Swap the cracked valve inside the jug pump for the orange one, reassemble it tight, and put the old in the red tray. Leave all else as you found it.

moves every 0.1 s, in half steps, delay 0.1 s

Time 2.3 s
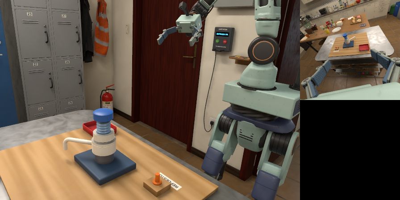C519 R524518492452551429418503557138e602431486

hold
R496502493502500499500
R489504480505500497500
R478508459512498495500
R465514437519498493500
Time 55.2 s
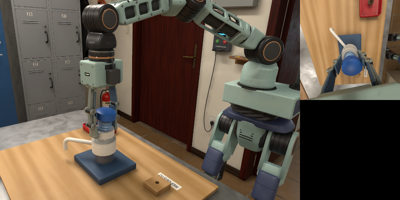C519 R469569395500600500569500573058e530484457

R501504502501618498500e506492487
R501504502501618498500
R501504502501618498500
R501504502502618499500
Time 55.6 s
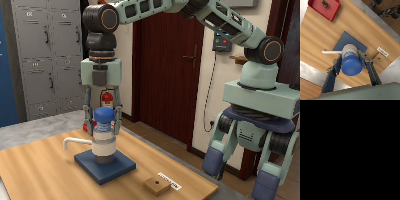C519 R469569395499600499600500492058e532481454

R501504502502618499500e507496483
R501504502501616498500
R501504502501618498500
R501504502501618498500
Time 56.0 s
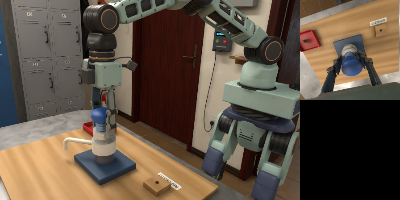C519 R469569395499600500557500418058e534479451

R501504502501616498500
R501504502501618498500
R501504502501618498500
R501504502501618498500e508498488
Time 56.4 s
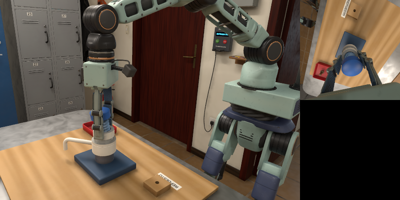C519 R469569394500600500473500404058e537477446

R501504504500618500500
R501504504502618501500
R501504504502618499500
R501504504502618499500
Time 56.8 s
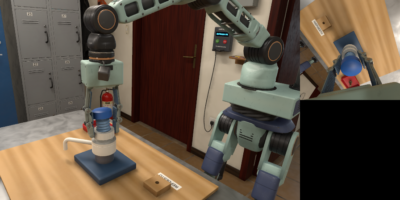C519 R469569394500600500408500460058e539476443

R501504504502616499500
R499504504502604499500
R499504504502586499500e503504490
R499504504501550498500
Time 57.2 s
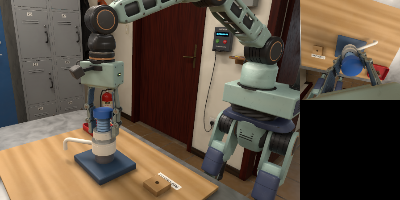C519 R469569394499600500408500539058e542476438

hold
hold
hold
R500500500500500500500
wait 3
R500500500500500500512
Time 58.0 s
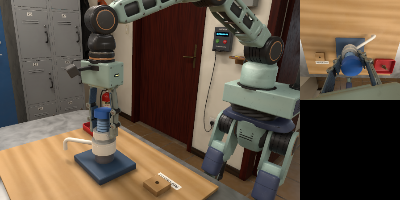C519 R469569394500600500415500552058e542476438

hold
hold
R500500500
R500502500500482500500
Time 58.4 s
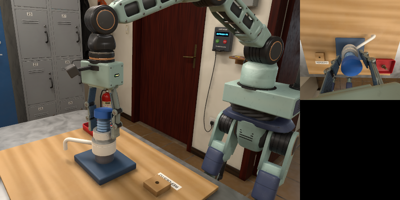C519 R469569394500600500415500552070e542476438

R499502502501444498500
R499502504500410500500
R499502502500394500500
R502500501500390500500
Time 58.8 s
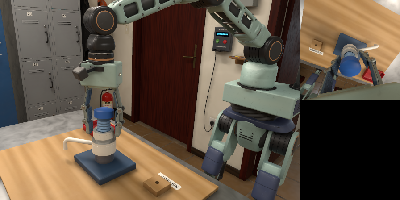C519 R469570395500600500400500507070e541476440

R500500500500388500500
R500500500500388500500
R500500500500388500500e485506523
R501500498498388499500
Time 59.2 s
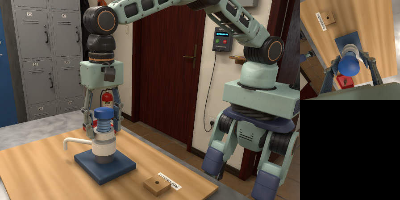C519 R469570395500600501429500430070e539477443

R500500500498386499500
R500500500500388500500
R501500498500388500500
R500500500500388500500
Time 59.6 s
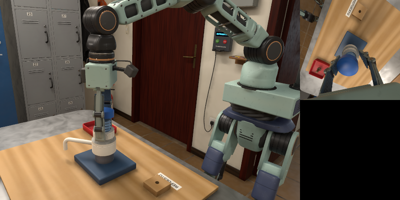C519 R469570395500600500506500400070e536478448

R500500500498388499500
R500500500498388499500
R500500500500388500500e487512519
R500500500500386500500
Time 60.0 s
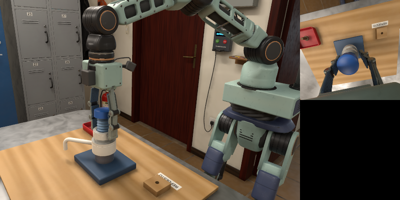C519 R469569395500600500579500438070e534479451

R500500500500388500500
R500500500499388502500
R501500498500388500500
R500500500500396500500
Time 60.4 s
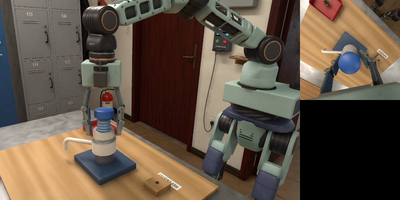C519 R469570395500600500598500519070e532482454

R500500500500416500500
R500500500500442500479
R500500500500472500500
hold
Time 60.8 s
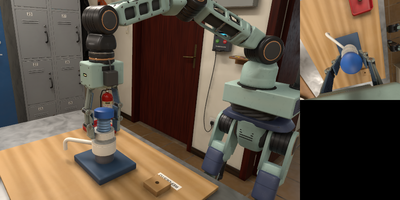C519 R469569395500600500574500568062e530483456

hold
hold
hold
R502502501500514500500e497504503
R502502501500546500500
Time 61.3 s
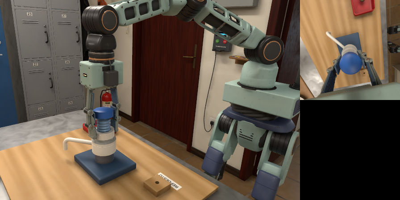C519 R469569395500600500573500569058e530483456

R502502501500578500500
R502502501500600500500
R502502501501610498500
R502502501501612498500
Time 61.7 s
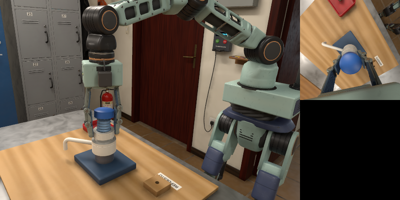C519 R469569395500600500597500524058e531482455

R501502502501614498500e508492488
R501502502501614498500
R501502502501612498500
R499502502501614498500
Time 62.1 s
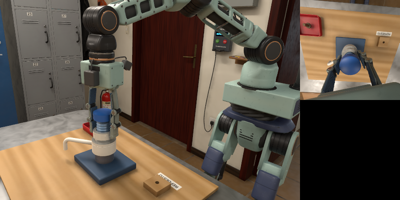C519 R469570395500600500582500443058e533480452

R499502502501614498500e506498485
R499502502501614498500
R499502502500612500500
R499502502502612501500
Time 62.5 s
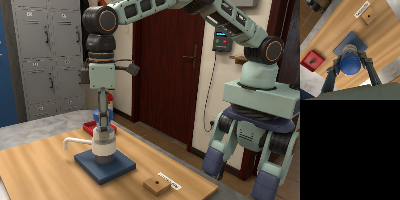C519 R469570395500600500511500401058e536478448

R499502504502612501500
R499504504500614500500
R499504504502614499500e508500488
R499504504502612499500
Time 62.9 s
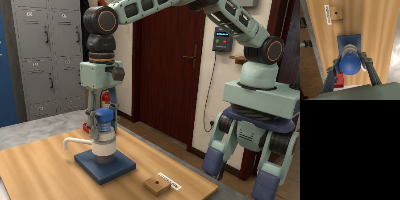C519 R469570394500600499432499426058e538477444

R501504504502612499500
R501504504502612499500
R501504504502608499500
R501504504502594499500
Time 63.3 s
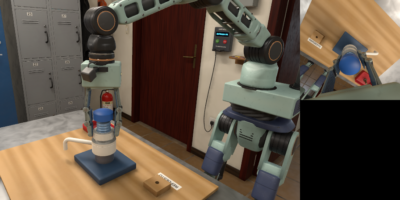C519 R469570394500600499400500502058e540476441

R498502506502572499500
R500502506502538499500
hold
hold
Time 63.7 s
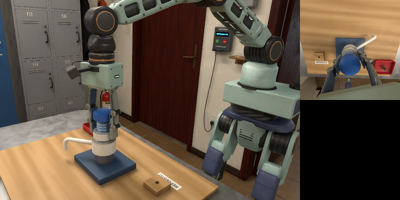C519 R469570394500600500415500552058e542476438

R500500500500500500500
hold
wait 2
R499500502500500500512
hold
